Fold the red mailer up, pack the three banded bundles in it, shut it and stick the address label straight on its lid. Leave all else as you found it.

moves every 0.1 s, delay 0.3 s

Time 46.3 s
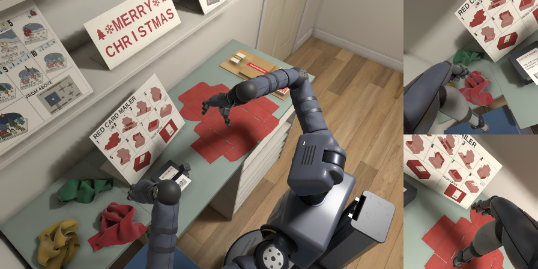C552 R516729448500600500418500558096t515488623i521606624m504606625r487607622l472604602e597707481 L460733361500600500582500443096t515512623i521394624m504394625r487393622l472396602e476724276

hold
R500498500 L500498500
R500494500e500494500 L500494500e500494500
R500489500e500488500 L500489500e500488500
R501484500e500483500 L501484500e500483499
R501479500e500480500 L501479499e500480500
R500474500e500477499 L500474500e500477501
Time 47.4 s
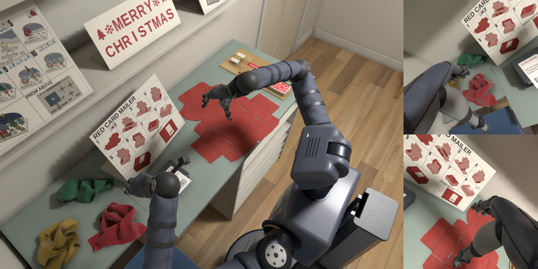C552 R516718448500600500418500558096t515488623i521606624m504606625r487607622l472604602e597698481 L460721361500600500582500443096t515512623i521394624m504394625r487393622l472396602e476714277

R500479499e500479500 L500479500e500479500
R500480499e500480500 L500480500e500480500
R500481500e500481500 L501481500e500481500
R500480500e500481500 L501480500e500481500
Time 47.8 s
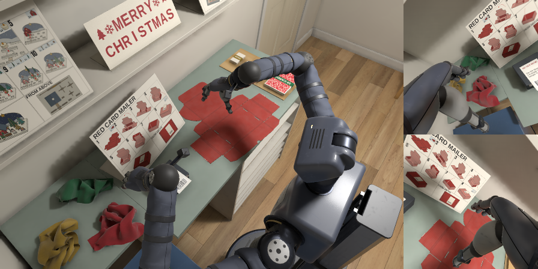C552 R516708448500600500418500558096t515488623i521606624m504606625r487607622l472604602e597689481 L460711361500600500582500443096t515512623i521394624m504394625r487393622l472396602e476705277

R501481500e500481500 L500481500e500481500
R501482500e501481501 L500482500e500481500
R500480500e500479500 L500480500e500479500
R500479500e500479500 L500479500e500479500
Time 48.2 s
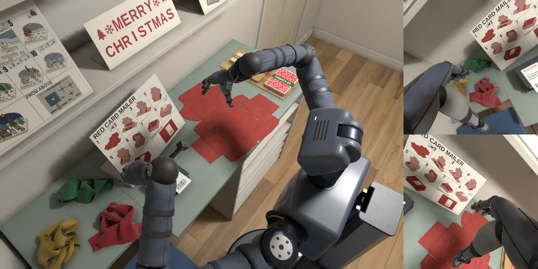C552 R516700448500600500418500558096t515488623i521606624m504606625r487607622l472604602e597680480 L460703361500600500582500443096t515512623i521394624m504394625r487393622l472396602e476696277

R500479500e500479500 L500479500e500479500
R500479500e500479500 L500479500e500479500
R500479500e500479500 L500479500e500479500
R500479500e500480500 L500479500e500479500
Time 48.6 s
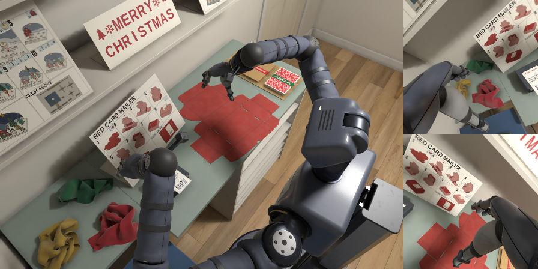C552 R516691448500600500418500558096t515488623i521606624m504606625r487607622l472604602e597671481 L460694361500600500582500443096t515512623i521394624m504394625r487393622l472396602e476687277

R500482500e500481500 L500482500e500481499
R501487500e501483501 L501487500e501483498
R501492500e501489501 L501492500e501489498
R500497500 L500497500
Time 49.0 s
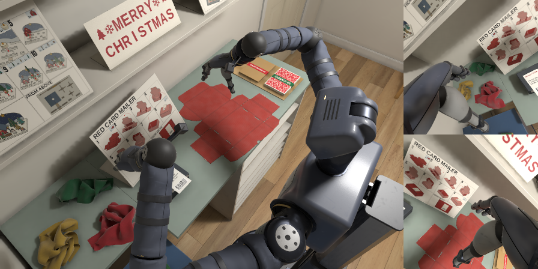C552 R516682448500600500418500558096t515488623i521606624m504606625r487607622l472604602e597662481 L460685361500600500582500443096t515512623i521394624m504394625r487393622l472396602e476678277

hold
hold
hold
hold
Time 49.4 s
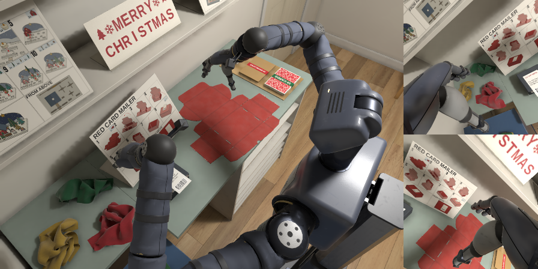C552 R517679448500600500418500558096t515488623i521606624m504606625r487607622l472604602e597657481 L460683361500600500582500443096t515512623i521394624m504394625r487393622l472396602e476674276

B500500501
B499500505
B498500512
B496500520
B495500528
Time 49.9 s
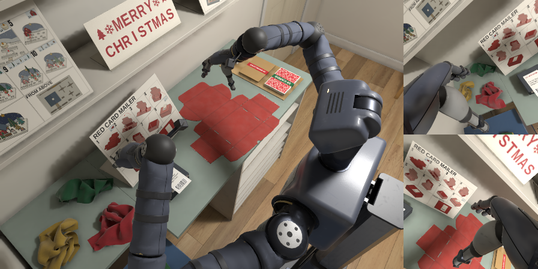C552 R516679448500600500418500558096t515488623i521606624m504606625r487607622l472604602e597657481 L460683361500600500582500443096t515512623i521394624m504394625r487393622l472396602e476674276

R500499498 L500499497 B494500535
B492500541
B491500547
L501500499 B490500553
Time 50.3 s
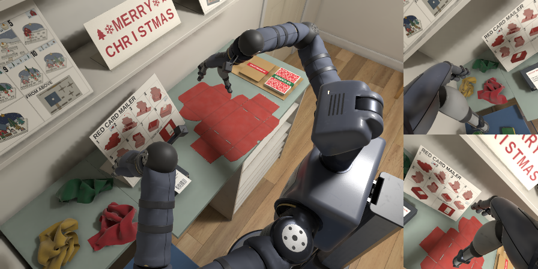C552 R512679443500600500415500553096t515488623i521606624m504606625r487607622l472604602e591657480 L461683353500600500585500447096t515512623i521394624m504394625r487393622l472396602e482674269

B489499558
B488499564
R500499498 B488499568
B487499572
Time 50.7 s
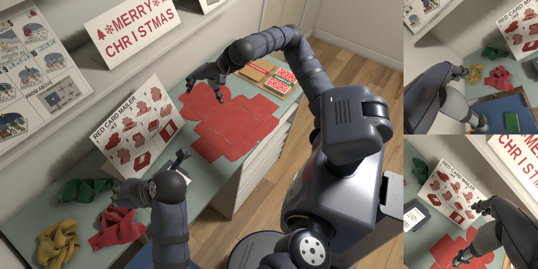C552 R503679428500600500409500541096t515488623i521606624m504606625r487607622l472604602e576657476 L464683332500600500591500459096t515512623i521394624m504394625r487393622l472396602e497674252

B486499575
L501499500 B485499578
B485499581
B484499583
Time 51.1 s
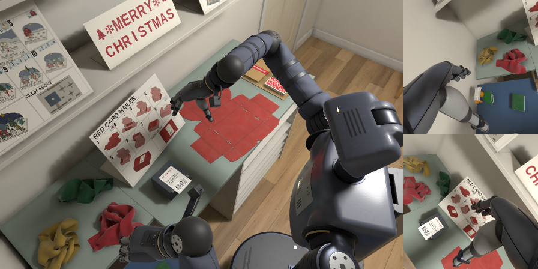C552 R493679404500600500402500522096t515488623i521606624m504606625r487607622l472604602e555657466 L475683303500600500598500479096t515512623i521394624m504394625r487393622l472396602e524674231

R501500500 B484499584
L501500500 B484499585
B485499585
B485499584
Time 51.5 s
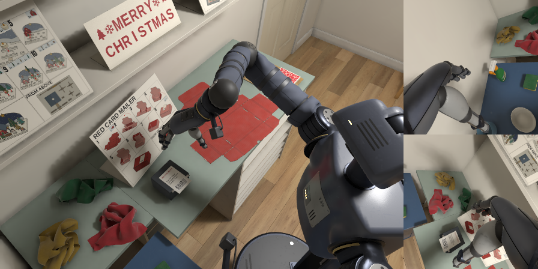C552 R489679375500600500400500498096t515488623i521606624m504606625r487607622l472604602e534657450 L496683272500600500600500503096t515512623i521394624m504394625r487393622l472396602e560674214

B485499583
B485499581
B485499578
B486499574
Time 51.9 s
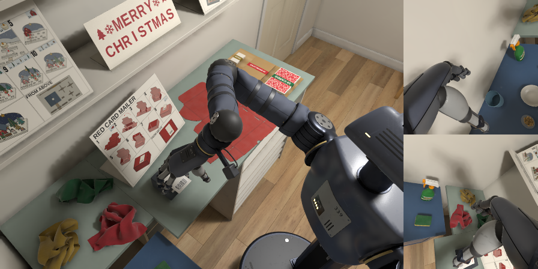C552 R492679344500600500404500472096t515488623i521606624m504606625r487607622l472604602e516657427 L525683245500600500596500528096t515512623i521394624m504394625r487393622l472396602e601674206

B487499570
B488499566
R499500501 B488499561
B489499555
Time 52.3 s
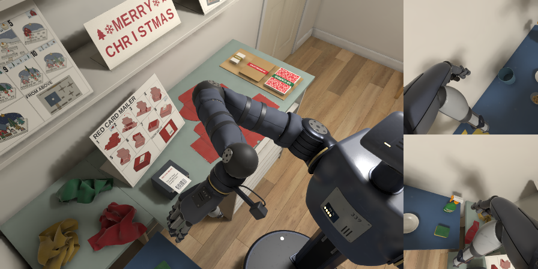C552 R502679316500600500413500451096t515488623i521606624m504606625r487607622l472604602e506657403 L557683228500600500587500550096t515512623i521394624m504394625r487393622l472396602e640674208

L499499501 B491499549
B492499543
B493499537
R498500501 B494499530
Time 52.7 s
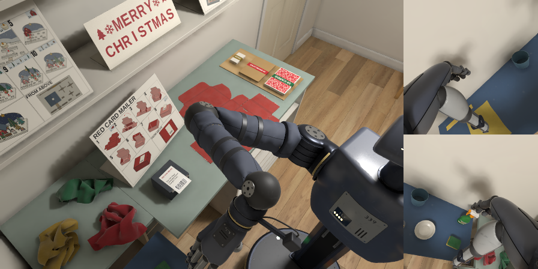C552 R514679297500600500424500435096t515488623i521606624m504606625r487607622l472604602e502657383 L584683221500600500576500565096t515512623i521394624m504394625r487393622l472396602e670674216

L499500501 B496500523
L499500501 B497500516
R499500501 L498500501 B498500509
B497500501
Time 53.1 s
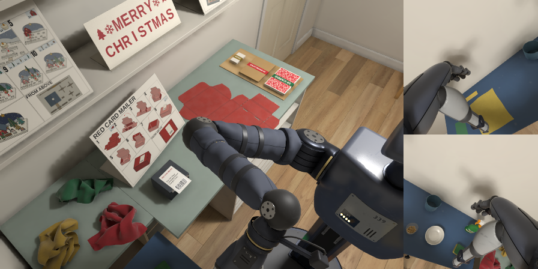C552 R523679286500600500432500427096t515488623i521606624m504606625r487607622l472604602e501657370 L601682219500600500568500573096t515512623i521394624m504394625r487393622l472396602e687674224

L499500500 B491500491
B480500480
R501499504 B468501468
L503497506 B457501457
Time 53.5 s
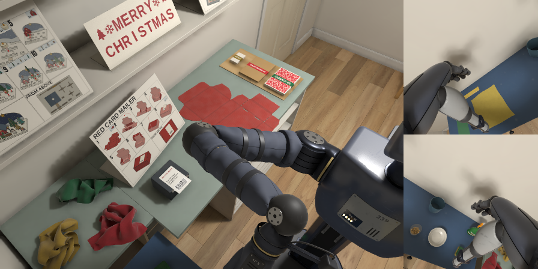C552 R526679284500600500434500425096t515488623i521606624m504606625r487607622l472604602e501657368 L606683219500600500566500575096t515512623i521394624m504394625r487393622l472396602e692674226

B448502449
L501498504 B442503443
R502499502 B438504438
R501500500 B435504437
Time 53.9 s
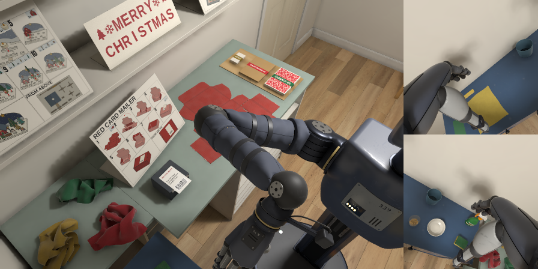C552 R528680302500600501428501431096t515488623i521606624m504606625r487607622l472604602e511658388 L603683230500600501572499570096t515512623i521394624m504394625r487393622l472396602e690674231

B434504438
B436504440
B440503443
B446503450
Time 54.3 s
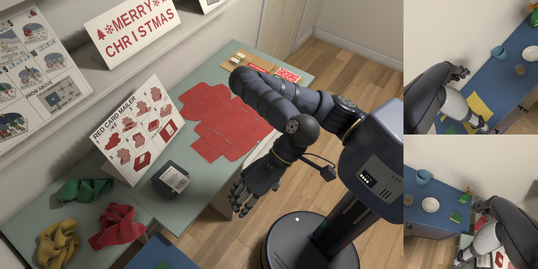C552 R540679341500600500417500445096t515488623i521606624m504606625r487607622l472604602e539658428 L600683257500600500583500556096t515512623i521394624m504394625r487393622l472396602e685674241

B454502457
B464502466
R497501496 L498501497 B475501477
B487501489
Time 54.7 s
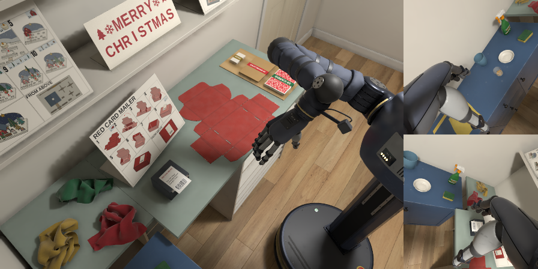C552 R559679376500600500408500460096t515488623i521606624m504606625r487607622l472604602e572658461 L604682282500600500591500540096t515512623i521394624m504394625r487393622l472396602e684674252

L498502497 B497501495
B503501490
R497501498 B507501479
L498500501 B511500466
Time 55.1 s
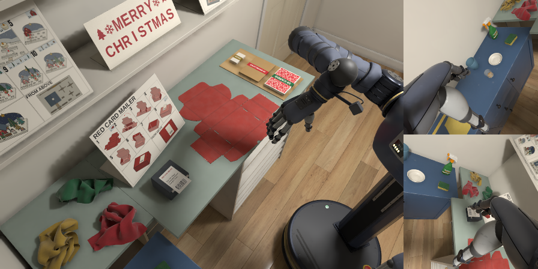C552 R569679389500600500406500467096t515488623i521606624m504606625r487607622l472604602e588658473 L607682293500600500594500533096t515512623i521394624m504394625r487393622l472396602e684674256

B514500455
R499500504 L498499504 B516500446
B518500439
B521499431
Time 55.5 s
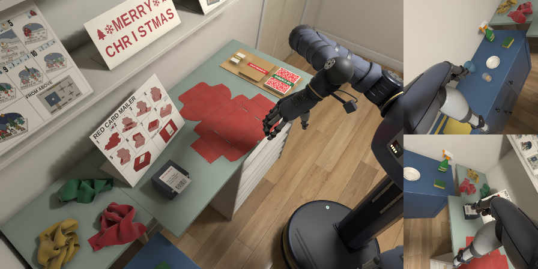C552 R566679394500600500404500472096t515488623i521606624m504606625r487607622l472604602e590657478 L598683296500600500596500528096t515512623i521394624m504394625r487393622l472396602e674674256

R500500500 B523499425
L499500501 B524499421
B524498418
B525498416
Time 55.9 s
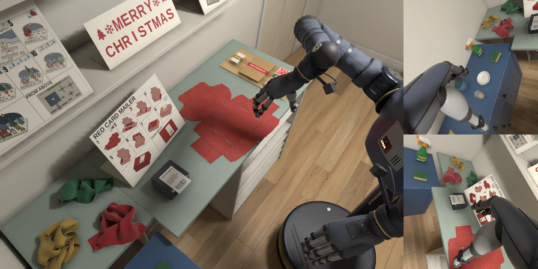C552 R560679415500600500401500489096t515488623i521606624m504606625r487607622l472604602e598657493 L575682313500600500599500511096t515512623i521394624m504394625r487393622l472396602e643674260

R501500502 B525498418
B524498421
B523498424
B521498430
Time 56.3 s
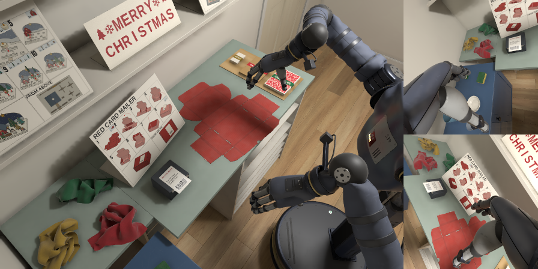C552 R558679444500600500401500513096t515488623i521606624m504606625r487607622l472604602e613658511 L548683341500600500599500488096t515512623i521394624m504394625r487393622l472396602e602674274

B519499438
B516499447
R501499498 B514499457
B511499467
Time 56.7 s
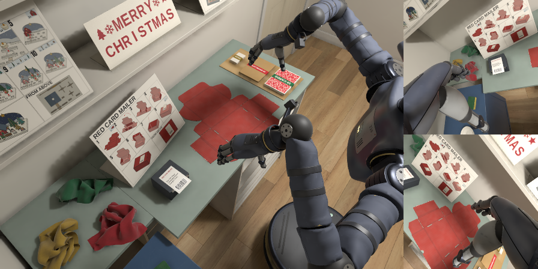C552 R562679471500600500406500534096t515488623i521606624m504606625r487607622l472604602e631658524 L530683373500600500594500466096t515512623i521394624m504394625r487393622l472396602e568674295

L501500497 B507500479
R500500498 B503500490
R500499497 L501499497
hold
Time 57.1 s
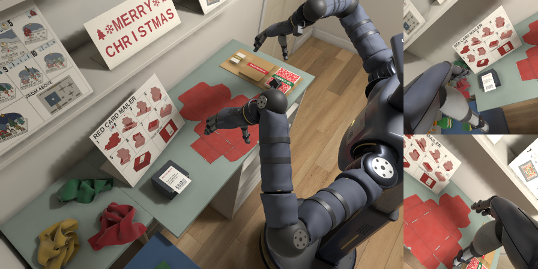C552 R568679487500600500412500547096t515488623i521606624m504606625r487607622l472604602e643658530 L523683394500600500589500454096t515512623i521394624m504394625r487393622l472396602e550674312

hold
L500500500
hold
hold
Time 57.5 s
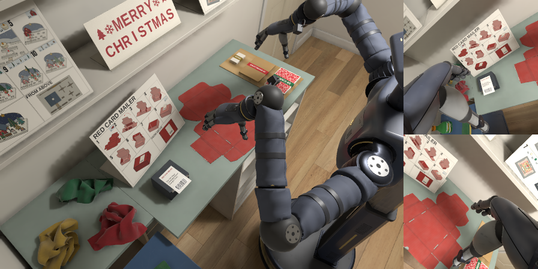C552 R568679488500600500412500548096t515488623i521606624m504606625r487607622l472604602e645657530 L522682396500600500588500452096t515512623i521394624m504394625r487393622l472396602e547674314

R501500500
hold
hold
hold
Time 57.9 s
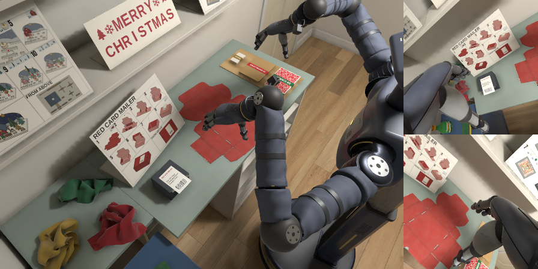C552 R568679488500600500412500548096t515488623i521606624m504606625r487607622l472604602e645657530 L522683396500600500588500452096t515512623i521394624m504394625r487393622l472396602e548674313

Lt509495502i500496498m500499500
Lt540471500i502488494m500489498r500496499l500499499
Lt559440485i504472483m500473493r498485494l497496497
Lt549415465i505464474m500465486r497476489l493488491
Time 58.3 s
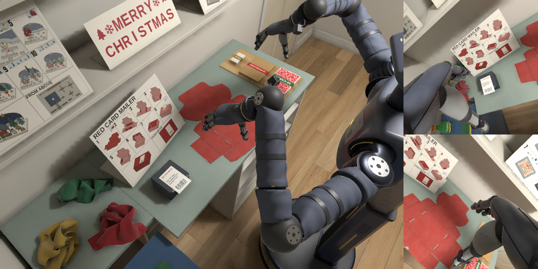C552 R568679488500600500412500548096t515488623i521606624m504606625r487607622l472604602e645657530 L522682396500600500588500452096t515512623i521394624m504394625r487393622l472396602e548674313

Lt508411452i504470476m500469483r496473484l489482485
Lt483437463i502486486r497482487l490484485
Li501496495m500490491r498489491l494490488
Li501499498m501493493r499493492l498497496
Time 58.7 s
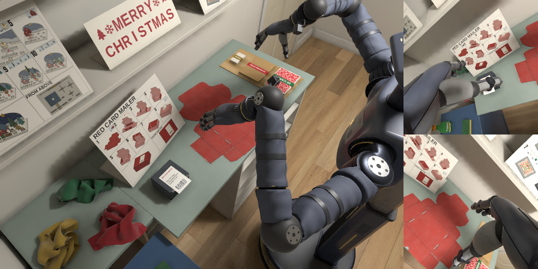C552 R568679488500600500412500548096t515488623i521606624m504606625r487607622l472604602e645657530 L522682396500600500588500452065t580444603i525366607m504363616r485374614l468390599e548674313

Lt494497499r499494493l499498497
Rt509505502i500504498m500501500
Rt540530500i501512494m500511498r500505499l500501499 Lt498499500
Rt559560485i504528483m500527493r498515494l497504497
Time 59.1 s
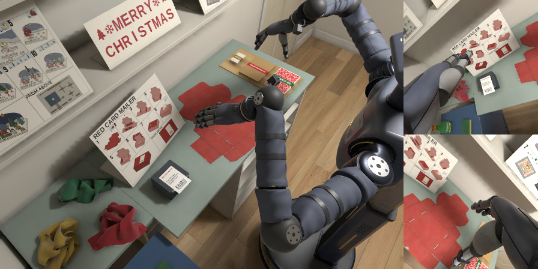C552 R568679488500600500412500548096t515488623i521606624m504606625r487607622l472604602e645657530 L522682396500600500588500452030t558397575i527357597m504348603r483358601l461379588e548674313

Rt549585465i505536474m500535486r497524488l493512491
Rt508589452i505530476m500531483r496527484l489518485
Rt483562463i503514486m501517488r497518488l491516485 Lt501500500
Rt477532482i501504495m501510491r498510492l494510488
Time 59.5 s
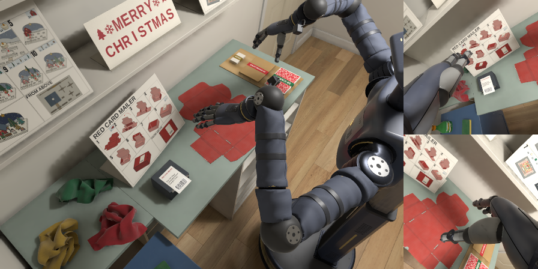C552 R568679488500600500412500548083t564526619i523622617m504625622r487616619l471604602e645657530 L522682396500600500588500452030t556396575i527357597m505346602r482355597l460379588e548674313

Rt489509495i500501498m500506493r499505494l498503495
Rt494503499m500505495r499505494 Lt497499500
Rt497502499r499505494 Le497505504
Le494512507
